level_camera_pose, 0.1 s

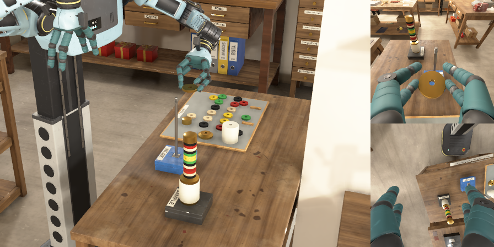R -287 500 1305, 0 100 0, 52 0 86, 112, tips 19 -66 131, 19 66 131, -19 66 131, -19 -66 131. L 20 694 1581, -30 50 -81, -94 0 35, 36, tips 18 26 131, 19 -26 131, -19 -32 132, -19 32 132. Base. Camera 953, 0 47 88, 100 -1 0
R428625576500600500552500586112t500500500i500500500m500500500r500500500 L505674645470550419406500535036t500500500i500500500m500500500r500500500 B500500500

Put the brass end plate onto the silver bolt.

L501668638468549419407499536036m500521495r500480495
